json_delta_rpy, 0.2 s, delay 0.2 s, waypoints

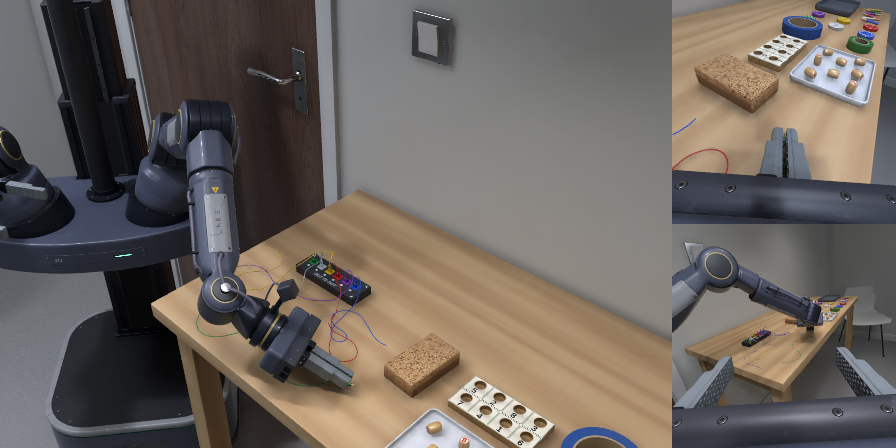R 400 -33 189, 32 94 -7, 95 -33 -1, 110. L 699 481 25, 39 79 -47, 90 -44 2, 3. Camera 1488 410 840, -83 7 -56, 11 99 -3

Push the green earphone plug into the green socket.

{"right": {"position": {"x": 0.4, "y": 0.3, "z": -0.2}, "rotation": {"roll": 0.0, "pitch": -0.1, "yaw": 0.0}}, "left": {"position": {"x": -38.9, "y": -4.6, "z": 33.2}, "rotation": {"roll": -13.5, "pitch": -15.4, "yaw": 24.7}, "grip": 0.00}}
